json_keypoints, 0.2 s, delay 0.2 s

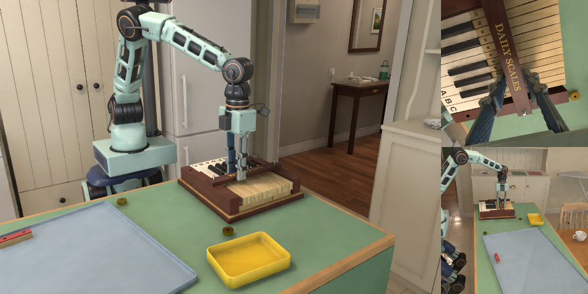R 524 149 93, -1 0 -100, 100 0 -1, 37. Base. Camera 1254 -379 472, -79 52 -32, 55 84 0
{"arm": {"points": [524.4, 149.5, 213.3, 495.0, 149.2, 93.5, 552.0, 149.1, 93.1]}, "base": [0.0, 0.0, 0.000]}

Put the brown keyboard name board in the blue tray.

{"arm": {"points": [524.4, 149.5, 213.3, 513.5, 149.2, 93.4, 533.5, 149.2, 93.3]}, "base": [-0.1, 0.2, 0.000]}
